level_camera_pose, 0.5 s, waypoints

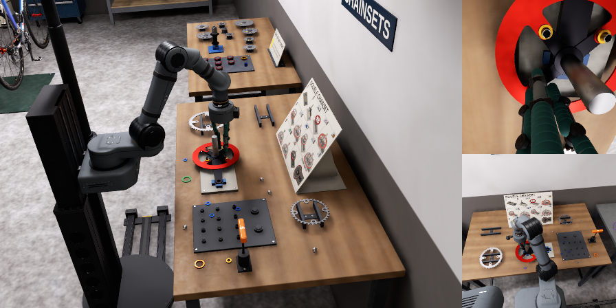R -82 1025 1548, 0 100 1, -61 0 -79, 22. Base. Camera 1070, -3 57 82, 100 5 0
R479756637500600501439500421022 B500500500

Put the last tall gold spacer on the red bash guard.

R479744637
